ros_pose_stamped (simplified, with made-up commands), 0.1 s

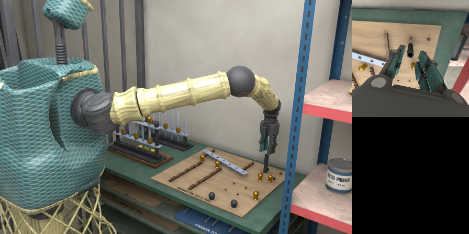R 859 -485 141, 0 1 -100, -18 -98 -1, 36. Base. Camera -709 -1331 915, 69 65 -33, 69 -73 0
pose: {position: {x: 0.8588, y: -0.4845, z: 0.1412}, orientation: {x: -0.996, y: 0.089, z: 0.001, w: 0.005}}
gripper: {position: 0.0356}
base: {forward: 0.0000, left: 0.0000, turn_left: 0.000}

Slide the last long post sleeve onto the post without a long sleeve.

pose: {position: {x: 0.8587, y: -0.4844, z: 0.1383}, orientation: {x: -0.996, y: 0.089, z: 0.001, w: 0.005}}
